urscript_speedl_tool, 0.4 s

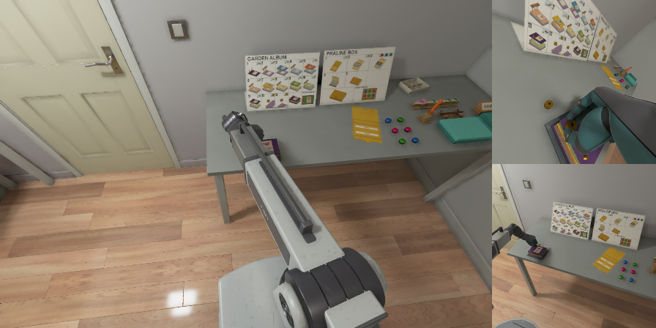R 30 804 693, -1 100 1, 81 1 58, 13, tips 15 34 121, 23 62 122, 5 62 123, -8 28 65, -17 31 57. Base. Camera 864, 0 82 57, 100 0 0

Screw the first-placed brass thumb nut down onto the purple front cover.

speedl(in_tool([-0.003, 0.002, 0.001, -0.01, 0.01, 2.13]), a=5)
rq_move(255)
set_thumb([0.000, 0.000, 0.000])
set_index([0.000, 0.000, 0.000])
set_middle([0.000, 0.000, 0.000])
set_ring([0.000, 0.000, 0.000])
set_little([0.000, 0.000, 0.000])
set_base([0.000, 0.000, 0.000])
